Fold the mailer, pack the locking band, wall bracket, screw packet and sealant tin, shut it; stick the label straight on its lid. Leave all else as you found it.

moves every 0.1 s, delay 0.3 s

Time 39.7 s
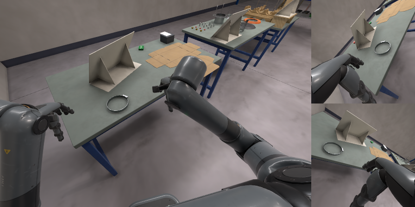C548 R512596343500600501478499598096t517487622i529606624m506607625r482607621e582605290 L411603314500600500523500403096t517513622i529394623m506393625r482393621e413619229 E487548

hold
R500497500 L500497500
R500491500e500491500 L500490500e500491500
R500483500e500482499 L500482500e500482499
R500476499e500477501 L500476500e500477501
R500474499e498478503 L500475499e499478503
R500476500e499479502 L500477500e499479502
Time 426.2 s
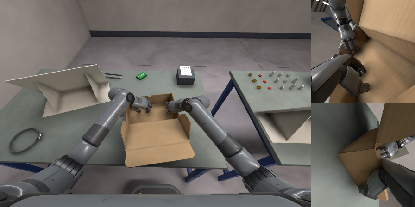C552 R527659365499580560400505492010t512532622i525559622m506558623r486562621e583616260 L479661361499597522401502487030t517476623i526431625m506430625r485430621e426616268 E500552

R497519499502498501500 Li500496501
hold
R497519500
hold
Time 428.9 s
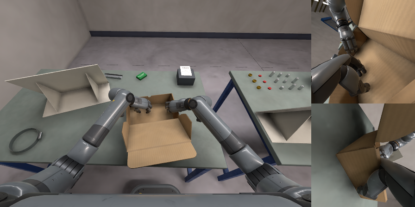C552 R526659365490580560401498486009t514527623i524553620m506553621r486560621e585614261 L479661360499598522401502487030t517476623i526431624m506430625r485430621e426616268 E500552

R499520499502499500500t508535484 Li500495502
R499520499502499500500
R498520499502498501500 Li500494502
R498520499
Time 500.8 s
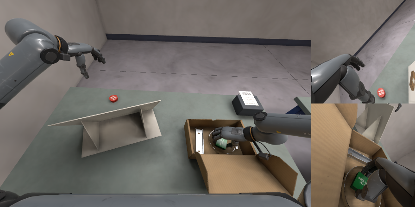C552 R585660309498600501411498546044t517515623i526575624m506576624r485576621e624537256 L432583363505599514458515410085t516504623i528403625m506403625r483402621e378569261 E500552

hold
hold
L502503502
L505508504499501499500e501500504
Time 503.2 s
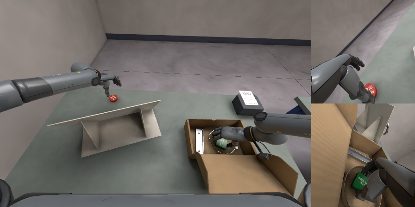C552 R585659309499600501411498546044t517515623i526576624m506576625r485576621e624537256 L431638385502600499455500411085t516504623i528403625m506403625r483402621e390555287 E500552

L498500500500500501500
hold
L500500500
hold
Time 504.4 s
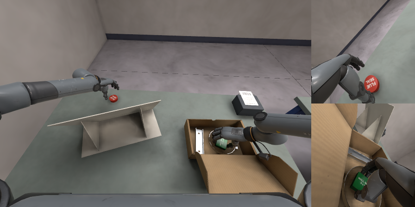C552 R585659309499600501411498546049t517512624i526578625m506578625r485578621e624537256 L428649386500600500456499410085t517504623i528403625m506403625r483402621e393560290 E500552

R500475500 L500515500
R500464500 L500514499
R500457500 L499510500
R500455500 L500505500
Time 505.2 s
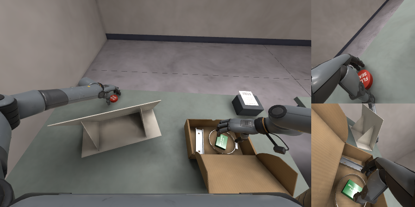C552 R585635309499600501411498546064t517506624i527586625m506587625r484587621e624528235 L428661386500600500456500410085t517504623i528403625m506403625r483402621e397567292 E500552

R496453520500498502500
R497453522501498502500
R499455525
R499455527500498502500
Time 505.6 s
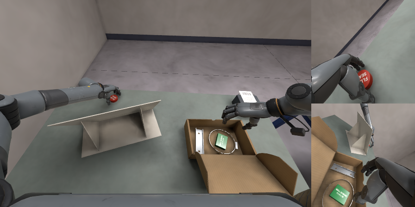C552 R585615317497600501410497544064t517507624i527586625m506587625r484587621e623527232 L428661386500600500456500410085t517504623i528403625m506403625r483402621e396566291 E500552

R498455527500498502500
R498455526501498501500 L500500500
R499464520501498501500
R499482509500499501500
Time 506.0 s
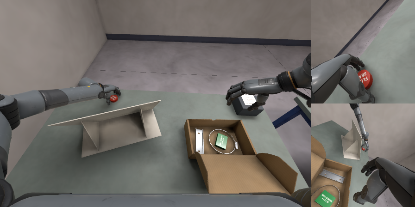C552 R584594328495600502409494541063t517507624i527586625m506587625r484587621e623526237 L428661386500600500456500410085t517504623i528403625m506403625r483402621e396566292 E500552

R500496502
hold
hold
hold
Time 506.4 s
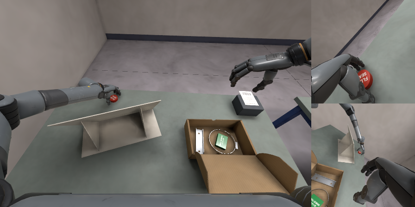C552 R584582335494600503408493539064t517507624i527586625m506587625r484587621e623525241 L428661386500600500456500410085t516504623i528403625m506403625r483402621e397566291 E500552

hold
R500501499 Le501496502
L500499499
hold
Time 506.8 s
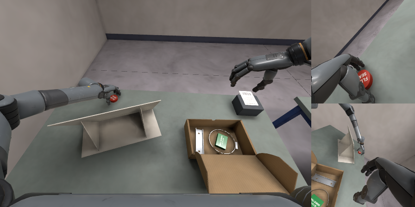C552 R584582335494600503408493539064t517507624i527586625m506587625r484587621e623525241 L428661386500600500456500410085t516504623i528403625m506403625r483402621e396566291 E500552

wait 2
Lt500495500i500505500m500505500r500505500
hold
Lt500495500i500505500m500505500r500505500
Lt500495500i500505500m500505500r500505500
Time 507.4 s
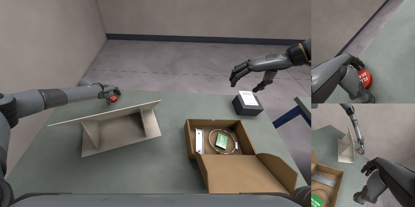C552 R584583335494600503408493539064t517507624i527586625m506587625r484587621e623525241 L428660386500600500456500410085t517504623i528403625m506403625r483402621e396565292 E500552

Lt500495500i500505500m500505500r500505500
Lt500495500i500505500m500505500r500505500
Lt500495500i500505500m500505500r500505500
Lt500495500i500505500m500505500r500505500
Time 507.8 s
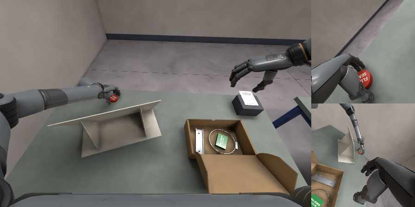C552 R584583335494600503408493539064t517507624i527586625m506587625r484587621e623525241 L428660386500600500456500410071t517497624i527410625m506410625r483409621e396565292 E500552

Lt500495500i500505500m500505500r500505500
Lt500495500i500505500m500505500r500505500
Lt500496500i500505500m500505500r500505500
Lt500496500i500505500m500505500r500505500
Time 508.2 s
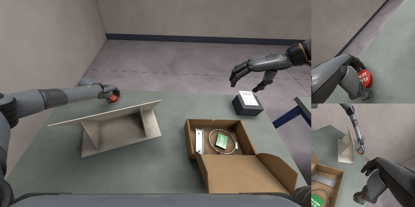C552 R584583335494600503408493539064t517507624i527586625m506587625r484587621e623525241 L428660386500600500456500410059t517491624i527416625m506416625r484416621e396565292 E500552

Lt500501500i500505500m500500499r500505500
Lt500499500i500501500m500501500r501506500
Lt501490499i500504499m500503499
Lt501478497i499509498m500506499
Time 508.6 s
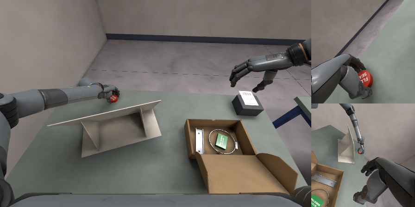C552 R584583335494600503408493539064t517507624i527586625m506587625r484587621e623525241 L428660386500600500456500410051t517488624i526422625m506420625r485422621e396565292 E500552

Lt502472495i499514498m500508498
Lm500509498
Lt503474495i499516498m500511498r500502500
Li499516497
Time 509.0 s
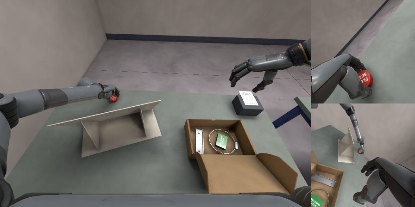C552 R584583335494600503408493539064t517507624i527586625m506587625r484587621e623525241 L428660386500600500456500410049t516486623i526423624m506420625r485427621e396565292 E500552

Lt503474495r500501500
hold
hold
L500495500
L500489500
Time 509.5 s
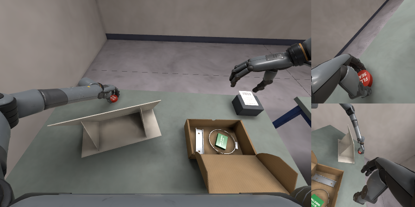C552 R584583335494600503408493539064t517507624i527586625m506587625r484587621e623525241 L428660386500600500456500410048t516486623i526423625m506420625r485428621e396565292 E500552

L500482500
L500476500
L500469500
L500466500
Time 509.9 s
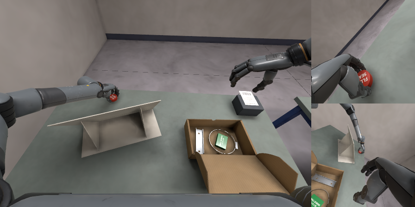C552 R584583335494600503408493539064t517507624i527586625m506587625r484587621e623525241 L428656386500600500456500410048t516486623i526423625m506420625r485428621e395563291 E500552

L500478499
hold
L500500500
hold
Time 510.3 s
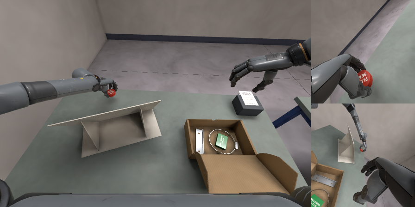C552 R584583335494600503408493539064t517507624i527586625m506587625r484587621e623525241 L427644386500600500456500410048t516486623i526423625m506420625r485428621e391557289 E500552

L501497499
L508480495500502500500
L516462490500505500500
L521455487500506500500e491475492
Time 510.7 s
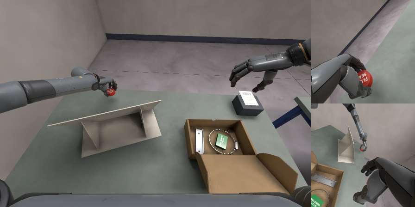C552 R584583335494600503408493539064t517507624i527586625m506587625r484587621e623525241 L428644386500600500456500410048t516486623i526423625m506420625r485428621e391556288 E500552

L523456486500506500500e493475491
R500500500 L525458485500507500500
L526460484499508500500
L528461483499508499500
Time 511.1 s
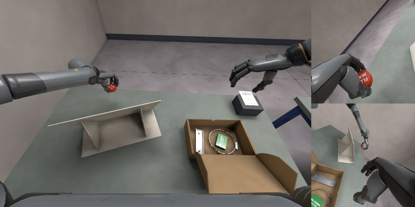C552 R584583335494600503408493539064t517507624i527586625m506587625r484587621e623525241 L436626381500600501449500414048t516486623i526423625m506420625r485428621e388547285 E500552

L531464481499508499500
L534467479500510500500t504473495
L535471479500510500500
L538474478499510500500e504488503
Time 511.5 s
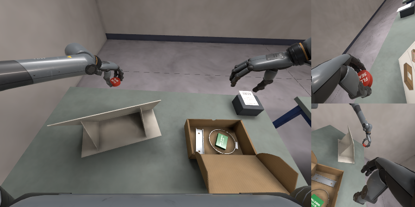C552 R584582335494600503408493539064t517507624i527586625m506587625r484587621e623525241 L449609373500600500439500421048t516486623i526423625m506420625r485428621e386540282 E500552

L539477477499511500500e506487505
L539479476500511500500e506492506
L539480476500511500500e507496508
L539478476499511500500e509493509
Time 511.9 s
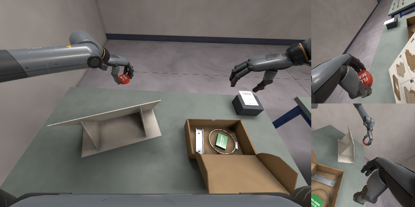C552 R584582335494600503408493539064t517507624i527586625m506587625r484587621e623525241 L465598364500600500427500432048t517486624i526423625m506421625r485428621e387535283 E500552

L539477476499511499500e512491511
L538474478500511499500
L534474480500510500500
L520484488
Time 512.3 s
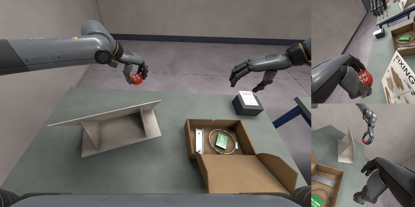C552 R584582335494600503408493539064t517507624i527586625m506587625r484587621e623525241 L482588353500600500417500445048t517486624i526423625m506421625r485428621e391532286 E500552

L506494495500502500500
hold
hold
hold
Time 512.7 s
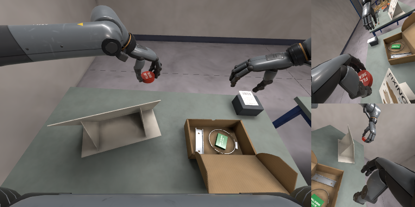C552 R584583335493600503408493539064t517507624i527586625m506587625r484587621e623525241 L492581348500600500412500453048t517486624i526423625m506421625r485428621e394530289 E500552

hold
L501500500 B500500502
B499500508
B497500518
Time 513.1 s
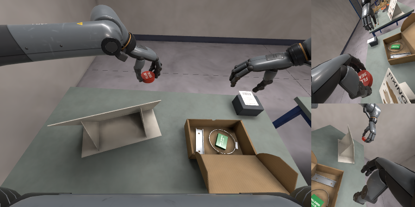C552 R584582335494600503408493539064t517507624i527586625m506587625r484587621e623525241 L492581348500600500412500453048t517486624i526423625m506421625r485428621e394530289 E500552

B495500529
R498499500 L497499499 B493500538
B492500546
B491500553
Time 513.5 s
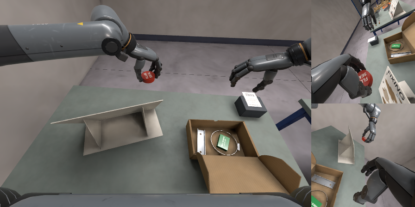C552 R584583335493600503408493539064t517507624i527586625m506587625r484587621e623525241 L492581348500600500412500453048t517486624i526423625m506421625r485428621e394530289 E500552

R499500500 B490499559
L500500500500499500500 B489499566
B488499571
B487499575
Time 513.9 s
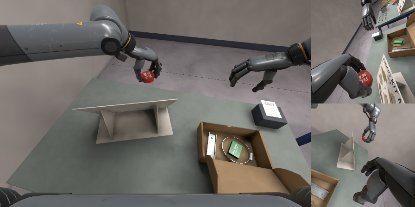C552 R584583335493600503408493539064t517507624i527586625m506587625r484587621e623525241 L491581348500600500412500453048t517486624i526423625m506421625r485428621e394530289 E500552

R499499499 L499499499 B486499578
B486499580
B486499581
B486499580
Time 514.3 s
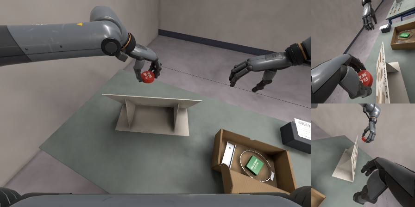C552 R584583335494600503408493539064t517507624i527586625m506587625r484587621e623525241 L491581348500600500412500452048t517486624i526423625m506421625r485428621e394530289 E500552

B487499579
B487499576
B487499573
B488499568
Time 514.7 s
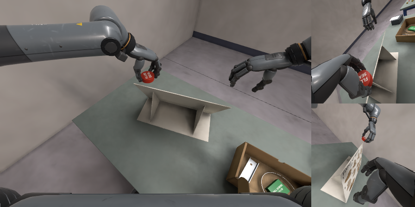C552 R584582335494600503408493539064t517507624i527586625m506587625r484587621e623525242 L491581348500600500412500452048t517486624i526423625m506421625r485428621e394530289 E500552

B490499562
B491499554
B492499547
B493499539
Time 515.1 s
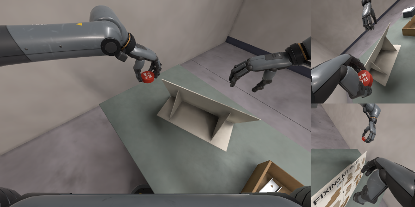C552 R584582335494600503408493539064t517507624i527586625m506587625r484587621e623525242 L491581348500600500412500452048t517486624i526423625m506421625r485428621e394530289 E500552

R501500499 B494499531
B496499522
R501500499 L502499500 B498499513
R502500500 L502500500500501500500 B498499504
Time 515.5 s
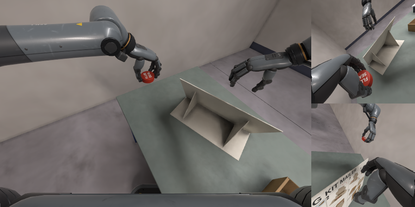C552 R584582335494600503408493539064t517507624i527586625m506587625r484587621e623525241 L491581348500600500412500452048t517486624i526423625m506421625r485428621e395530290 E500552

R502501500 B493499496
B483500489
B471500480
B460501473
